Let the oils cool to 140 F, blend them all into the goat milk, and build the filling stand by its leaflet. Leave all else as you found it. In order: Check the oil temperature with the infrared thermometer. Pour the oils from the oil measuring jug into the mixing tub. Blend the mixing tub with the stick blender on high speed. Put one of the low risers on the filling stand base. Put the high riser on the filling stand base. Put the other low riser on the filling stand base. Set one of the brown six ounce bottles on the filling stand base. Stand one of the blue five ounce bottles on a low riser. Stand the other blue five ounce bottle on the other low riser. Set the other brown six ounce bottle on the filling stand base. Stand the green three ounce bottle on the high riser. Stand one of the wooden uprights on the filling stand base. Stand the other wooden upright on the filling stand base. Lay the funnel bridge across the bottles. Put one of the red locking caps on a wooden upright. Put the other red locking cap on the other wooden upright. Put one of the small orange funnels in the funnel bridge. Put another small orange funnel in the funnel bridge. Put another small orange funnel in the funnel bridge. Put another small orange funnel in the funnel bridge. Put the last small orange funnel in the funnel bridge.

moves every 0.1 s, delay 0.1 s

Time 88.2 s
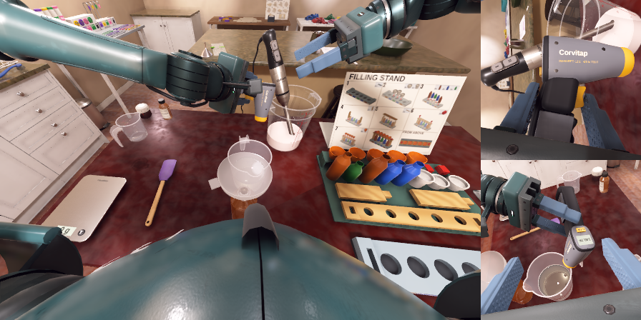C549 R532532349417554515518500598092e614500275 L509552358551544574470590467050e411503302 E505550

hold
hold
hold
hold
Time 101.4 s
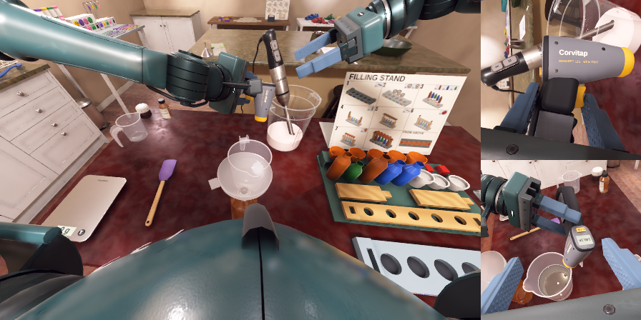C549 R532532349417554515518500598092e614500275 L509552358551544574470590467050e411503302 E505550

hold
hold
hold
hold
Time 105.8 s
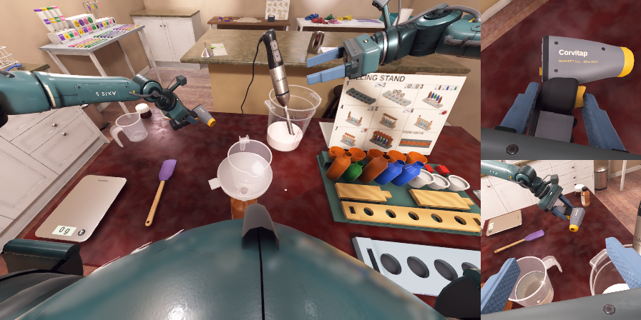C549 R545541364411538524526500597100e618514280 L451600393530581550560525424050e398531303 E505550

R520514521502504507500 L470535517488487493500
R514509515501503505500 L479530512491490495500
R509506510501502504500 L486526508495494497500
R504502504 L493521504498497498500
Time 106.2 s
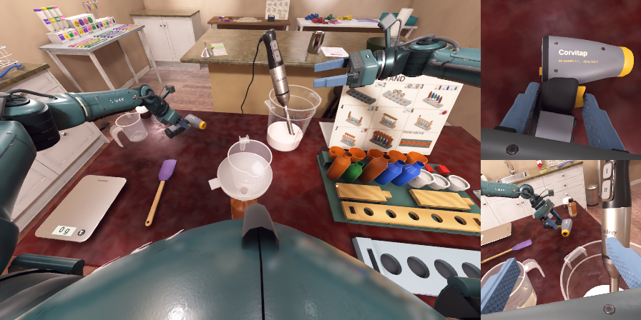C549 R554547373409528530531500595100e618523283 L438615400532586539574503433050e406544308 E505550

R501501501 L498517501
L500511500
L500506501
L499503500
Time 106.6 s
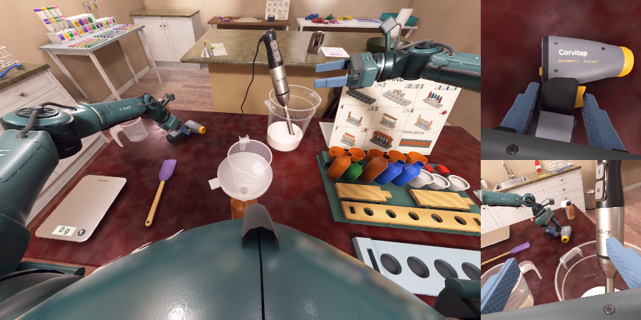C549 R555548375408526530532500595100e618525284 L437623401533586539576500435050e410550309 E505550

hold
hold
L500501500500500500524
hold
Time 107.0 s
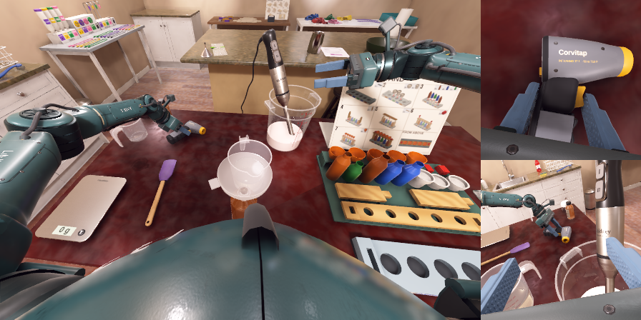C549 R555548375408526531532500595100e618525284 L437624401533586539576500435050e410551309 E505550

hold
hold
hold
hold
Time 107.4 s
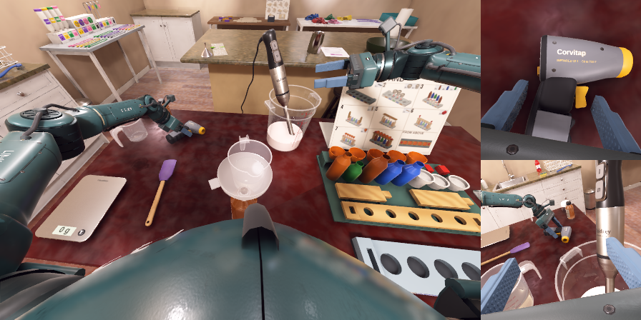C549 R555548375408526531532500595100e618525284 L437624401533586539576500435074e410551309 E505550

L500497500
L500492500
L500483500
L500475499
L501469495501503498500
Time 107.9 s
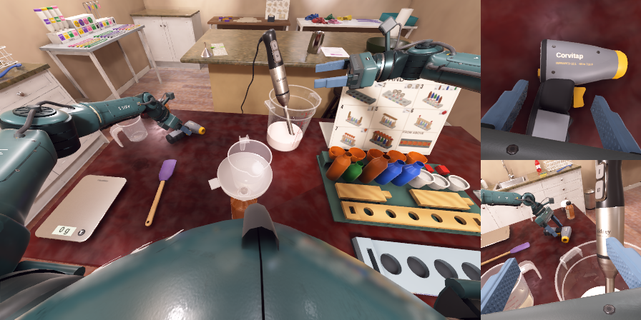C549 R555548375408526531532500595100e618525284 L437620401533586539576500435074e409548309 E505550

L501467487503506494500
L502470477506511489460
L502474465509517484460
L503480454512521480464
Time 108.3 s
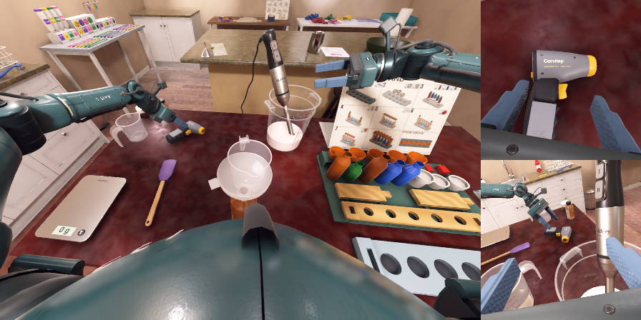C549 R555548375408526530532500595100e617525284 L437607395543581540570497429068e397543302 E505550

L503483448514524476500
L502485447514524476500e474518463
L501487452513522479500
L501489462510517483500
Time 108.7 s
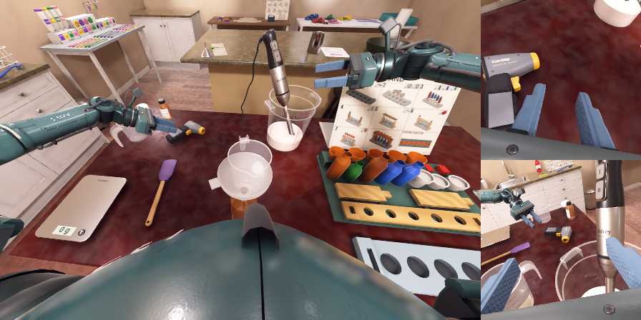C549 R555548375408526530531500595100e618525284 L439599374578554532541495409032e382550285 E505550

L500493474507512488500
L500496485504507493500
L500499494501503497500
L501500499500501499500
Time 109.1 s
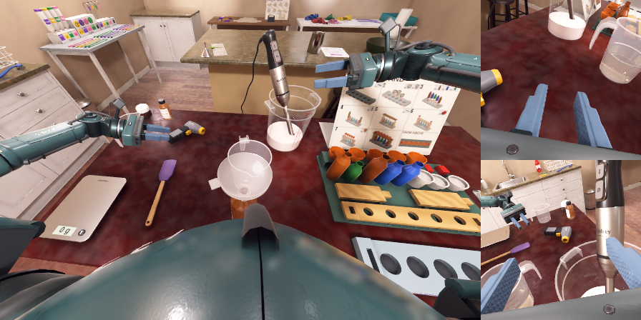C549 R555548375408526530532500595100e618525284 L439595362591535522523500403032e379553278 E505550

hold
L500501500
B500499500
B500495500
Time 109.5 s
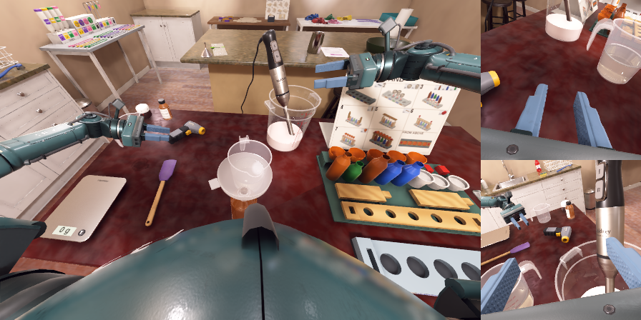C549 R555548375408526531532500595100e618525284 L439595362592535521522500402032e379553279 E505550

B500489499
B499483499
B499478499
B499474499
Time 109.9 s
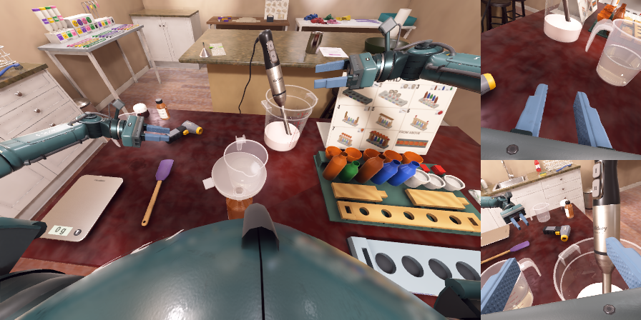C549 R555548375409526531532500595100e618525284 L439595361592534521522500402032e380553278 E505550

B499470498
B499467498
B499466498
B499465498
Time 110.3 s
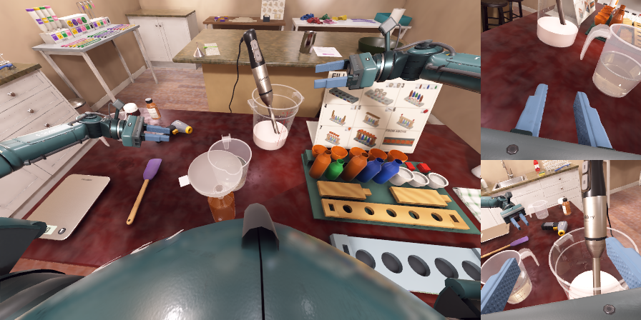C549 R555548375409526531532500595100e618525284 L439595361592535521522500402032e380553279 E505550

B499465498
B499465498
B499467499
B499470499
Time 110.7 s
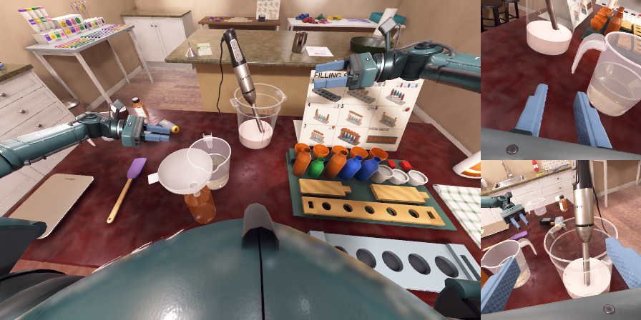C549 R555548375408526531532500595100e617525284 L439595361592535521522500402032e379553279 E505550

B499473499
B499477498
B499482499
B500488499
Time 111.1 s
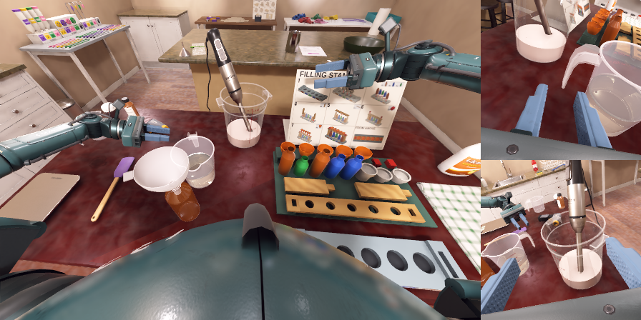C549 R555548375408526531532500595100e617525284 L439595361591535521522500402032e379553279 E505550

B500494500
hold
hold
hold
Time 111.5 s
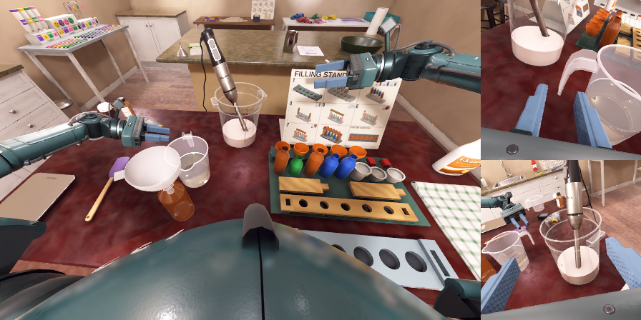C549 R555548375408526530532500595100e617525284 L439595361591535521522500402032e379553278 E505550

hold
hold
L505502500
L510504501500501500500
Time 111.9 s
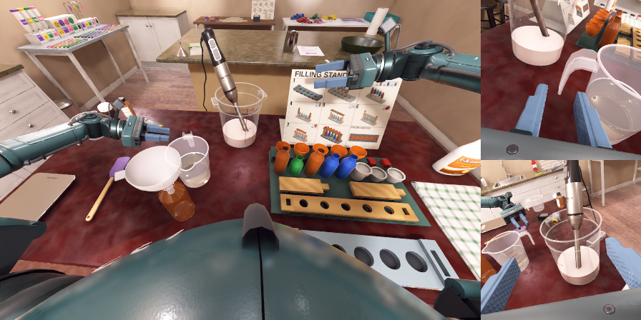C549 R555548375408526531532500595100e618525284 L439595362591535521522500403032e379553279 E505550

L518507502
L524510502500501500500
L527511503500501500500
L526510504500501500500
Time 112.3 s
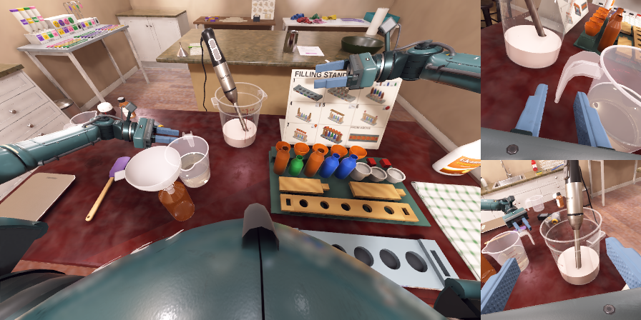C549 R555548375408526531532500595100e618525284 L447599362592535519521500402032e381555281 E505550

L525509504
L522509503
L515506503
L510504502500500500468
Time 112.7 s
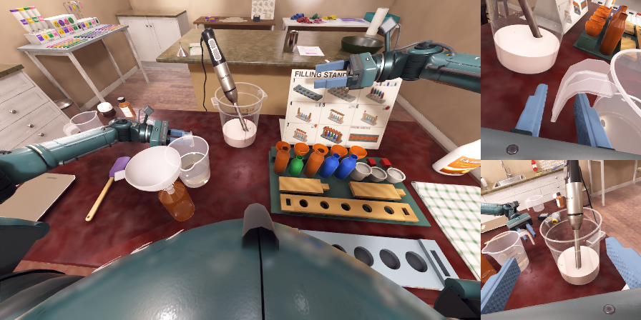C549 R555548375408526531532500595100e617525284 L457603364592534519520500402032e385559285 E505550

hold
hold
L500500500
hold
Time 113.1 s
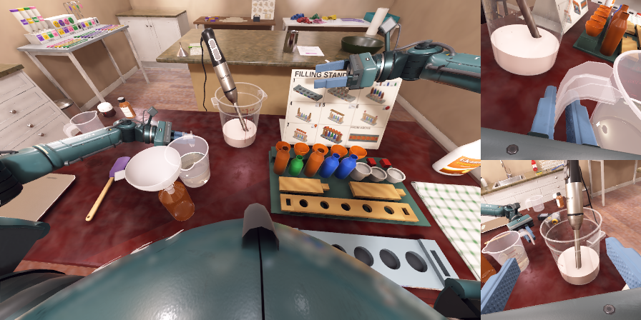C549 R555548375408526531532500595100e617525284 L459603364592534519520500402013e386559286 E505550

hold
L500499500
L500498500
L500496501
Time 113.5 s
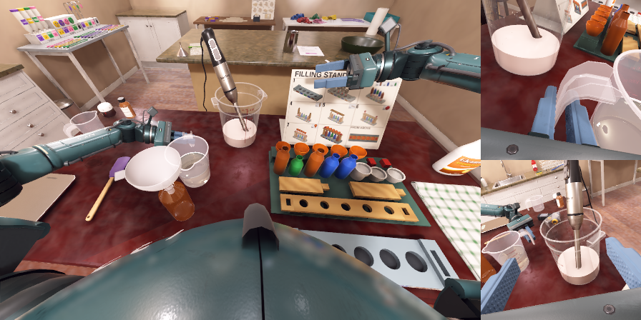C549 R555548375408526531532500595100e618525284 L459603364592535519520501402012e386559286 E505550

L499492501499499500500
L498488502499497499500
L497484502499494499500
L495480504498491500500
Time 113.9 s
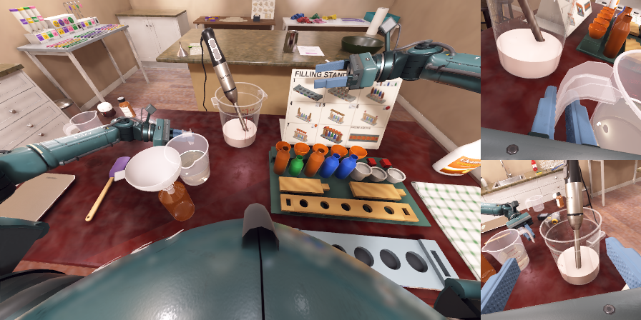C549 R555548375408526530532500595100e618525284 L459600365591535523523503403012e385558285 E505550

L492478506498488501500
L491477507498486501500
L489475507499484502500
L488474508500482502500
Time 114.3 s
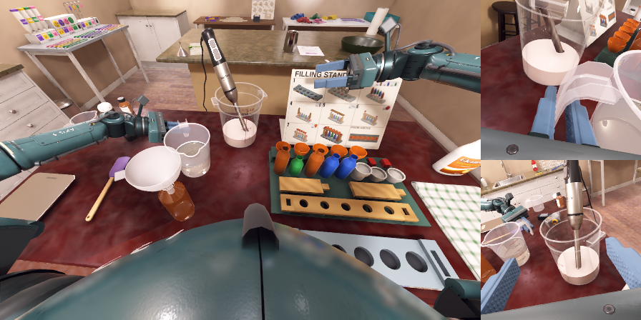C549 R555548375408526530532500595100e618525284 L456592368584537540542504409012e380553280 E505550

L487475508500481502500
L488476508500482501500e492474491
L491480506499486500500e495477495
L494486503498492499500
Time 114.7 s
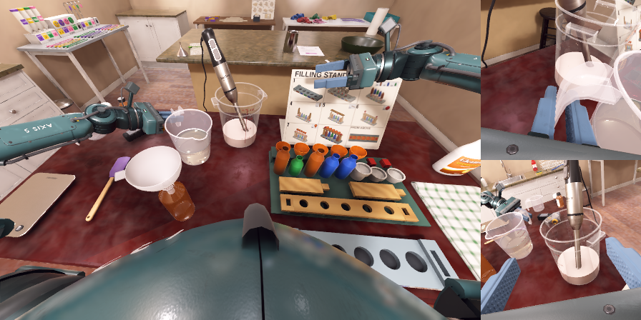C549 R555548375408526530532500595100e618525284 L450582372568539563564510424012e376544274 E505550

L496490502498494499500
L496490503499494499500
Re500500500 L498490503499494499500e501484502
L498490502499494498500e502480502
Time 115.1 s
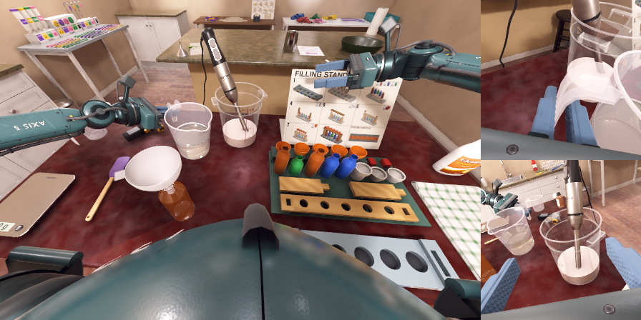C549 R555548375408526530532500595100e618525284 L448578373561540569571511431012e375537274 E505550

L500489499499495498500e501481501
Re500499500 L500488499499495498500e498504495
L497488501499492499500e494521492
Re500501501 L493490503500490499500e496516493
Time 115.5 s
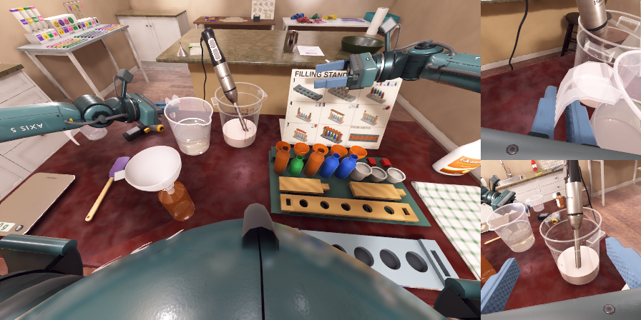C549 R555548375409526531532500595100e617524284 L447575374555540574576512437012e375532274 E505550

L495488503501492498500
L496486502500492499500
L492482503500487500500
L489476506501483501500
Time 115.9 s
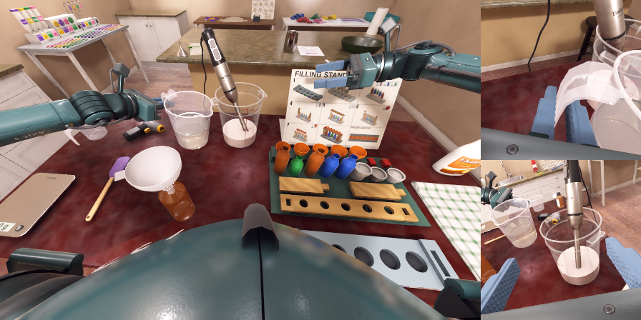C549 R555548375408526530532500595100e618525284 L443570376542539582585515449012e374537271 E505550

L487474506501481501500
L487474506501481501500
L487473506501481500500
L487474505501481500500
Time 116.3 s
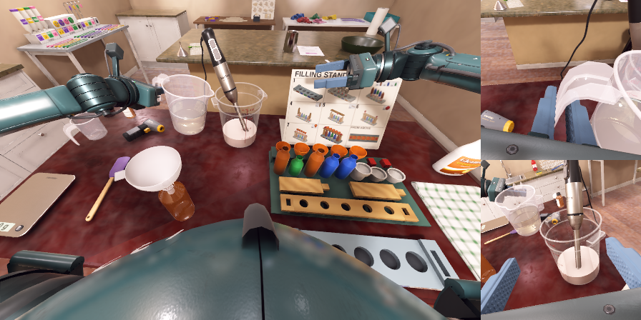C549 R555548375408526530532500595100e618525284 L437559379515538591595521476012e375537274 E505550

L487476504501482501500
L489479504501485501500
L491482503501488500500
L493485502502490499500e506494509
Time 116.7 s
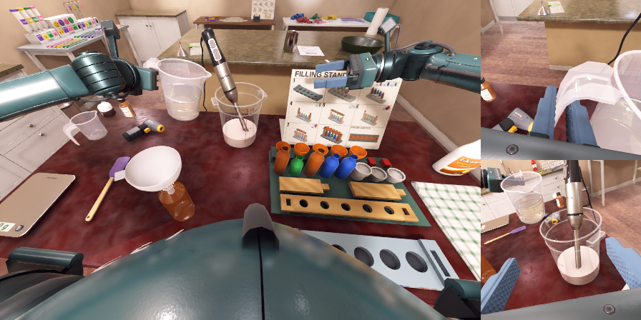C549 R555548375408526531532500595100e618525284 L432550381490536593597525501012e379535281 E505550

L496489500501493499500e505494507
L497492500501496499500e502496503
Le501500501
L499498500502499498500
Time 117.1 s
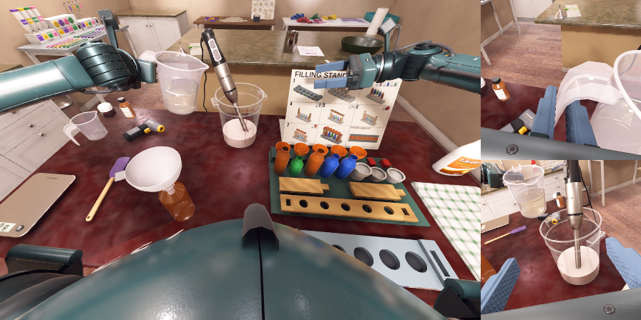C549 R555548375408526530532500595100e618525284 L430547381481534592596526511012e381534284 E505550

hold
L501498499
hold
hold
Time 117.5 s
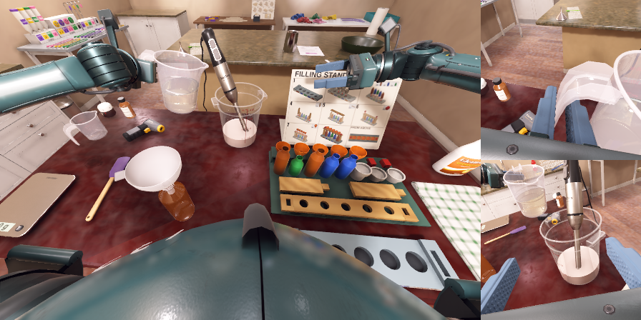C549 R555548375408526530532500595100e618525284 L430546381480534592596526511012e381534284 E505550

hold
L501498499
hold
hold
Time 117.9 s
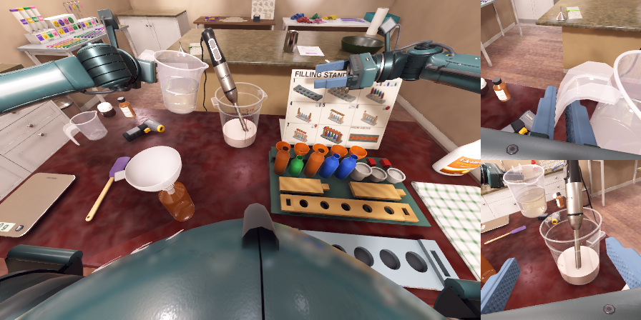C549 R555548375408526530532500595100e618525284 L430546381480534592596526511012e381534284 E505550

hold
L502497499501500501500
L505495499501500503500
L509492500500499506500
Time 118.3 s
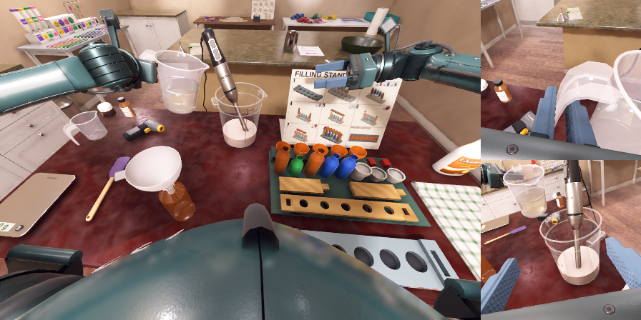C549 R555548375408526530532500595100e618525284 L430546381479533592595528511012e381534285 E505550

L512489500499499510500
L515486501499500513500e514488516
L518485501499500515500
L521484501499500515500
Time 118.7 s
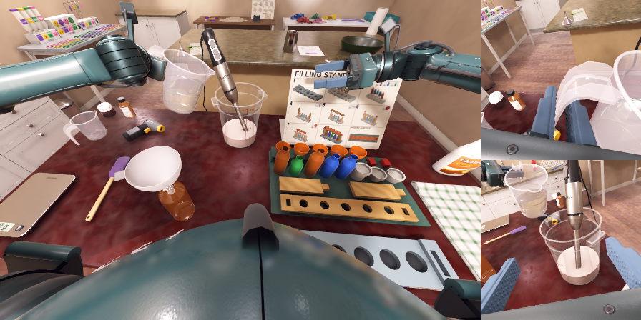C549 R555548375408526531532500595100e618525284 L436542382472530591588546512012e386531291 E505550

L522485501499500515500
L521485502499500514500
L520487502499500513500
L517489501499500511500
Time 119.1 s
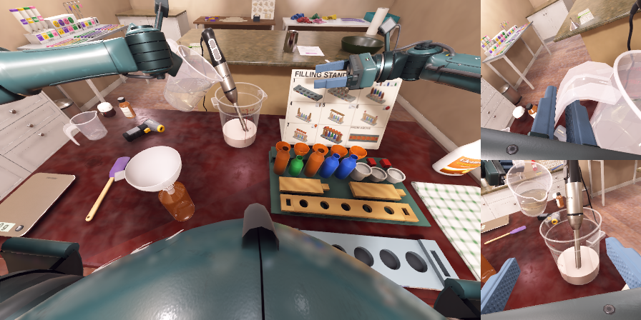C549 R555548375408526531532500595100e618525284 L445536383465525590574567511012e395526299 E505550

L514490501499501510500
L511492501499501508500
L510492500500500507500
L510492500500500507500e512489505
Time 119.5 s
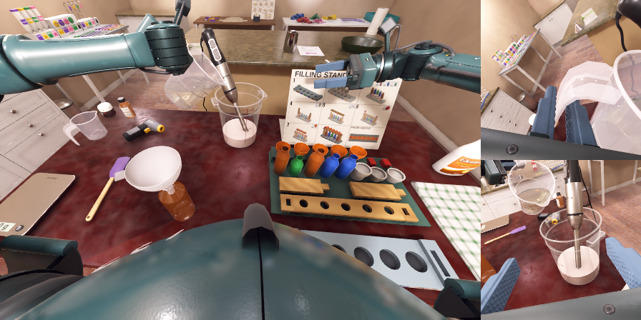C549 R555548375408526530532500595100e618525284 L450533384462521590563578509012e401522304 E505550

L510492500500500507500e512486504
L510492500499500507500e512485503
L511493500499500507500e513488504
L511493501500500507500e512488503
